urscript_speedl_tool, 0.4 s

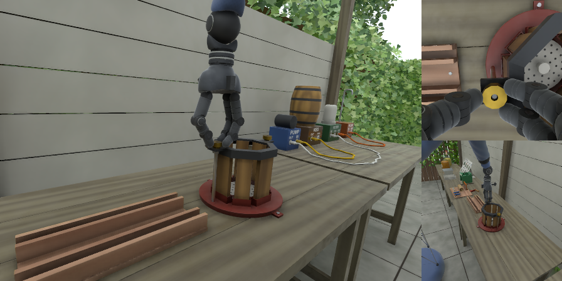R 21 110 552, 0 100 0, 83 0 55, 20, tips 0 -22 177, 15 23 179, -15 19 179. Base. Camera 297, 1 20 98, 100 -6 0

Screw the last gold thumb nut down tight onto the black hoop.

speedl(in_tool([0.001, 0.001, 0.002, -0.01, -0.01, 0.04]), a=5)
rq_move(253)
set_thumb([0.000, 0.030, -0.014])
set_index([0.000, -0.029, -0.009])
set_middle([0.000, -0.022, -0.011])
set_base([0.000, 0.000, 0.000])
